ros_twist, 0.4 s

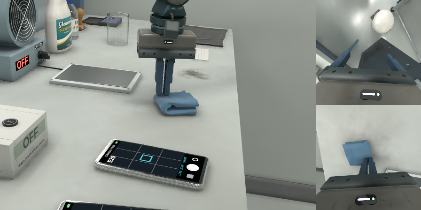R 339 -685 34, 0 0 -100, 89 -46 0, 4. L 724 239 95, 0 0 -100, 0 100 0, 110. Camera 771 -126 314, -55 -73 -41, -81 58 7

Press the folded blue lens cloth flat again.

right_twist: {linear: {x: -0.002, y: 0.000, z: -0.020}, angular: {x: 0.00, y: 0.00, z: 0.00}}
right_gripper: {position: 0.007}
left_twist: {linear: {x: 0.000, y: 0.000, z: 0.000}, angular: {x: 0.00, y: 0.00, z: 0.00}}
left_gripper: {position: 0.110}
